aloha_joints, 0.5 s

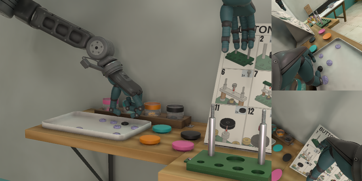R joints 13 131 -52 144 22 -17 93, 330 -415 250, 0 0 -100, 100 0 0, 96, tips 15 -12 123, 21 106 124, 4 106 125, -13 107 122. L joints 65 17 -107 89 75 -32 -17, 388 -87 24, -1 4 -100, 0 100 4, 20, tips 17 -22 106, 17 -71 107, 6 -43 74, -10 -40 66. Torso joints 518. Camera -616 -686 312, 86 48 -17, 49 -87 0
[1.131, 0.305, -1.873, 1.546, 1.310, -0.566, -0.293, 0.21, 0.017, -0.022, 0.106, 0.017, -0.071, 0.107, 0.006, -0.043, 0.074, -0.010, -0.040, 0.066, 0.231, 2.294, -0.901, 2.507, 0.381, -0.302, 1.631, 1.00, 0.015, -0.012, 0.123, 0.021, 0.106, 0.124, 0.004, 0.106, 0.125, -0.013, 0.107, 0.122, 0.518]

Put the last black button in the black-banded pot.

[1.110, 0.287, -1.875, 1.513, 1.311, -0.553, -0.308, 0.22, 0.017, -0.022, 0.107, 0.016, -0.071, 0.107, 0.006, -0.044, 0.074, -0.010, -0.040, 0.066, 0.232, 2.295, -0.903, 2.507, 0.381, -0.300, 1.631, 1.00, 0.015, -0.012, 0.123, 0.021, 0.106, 0.124, 0.004, 0.106, 0.125, -0.013, 0.107, 0.122, 0.518]
